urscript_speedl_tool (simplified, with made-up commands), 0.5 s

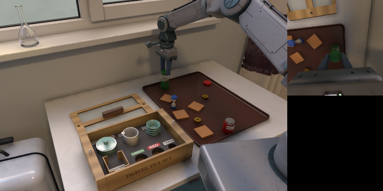R 97 493 965, 0 100 0, -45 0 89, 39. Base. Camera 594, -1 55 84, 100 1 0

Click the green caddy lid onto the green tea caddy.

speedl(in_tool([-0.001, 0.000, 0.020, 0.00, 0.00, 0.00]), a=5)
rq_move(185)
set_base([0.000, 0.000, 0.000])
